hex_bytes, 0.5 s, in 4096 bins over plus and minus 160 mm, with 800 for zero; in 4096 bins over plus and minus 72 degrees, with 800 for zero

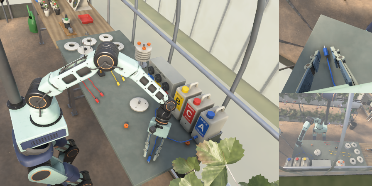R 164 978 605, -16 90 -41, -93 0 36, 37. Base. Camera 1015, 8 68 73, 99 -11 0

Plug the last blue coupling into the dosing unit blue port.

7B27FC89780A7F97FCBC4800800800
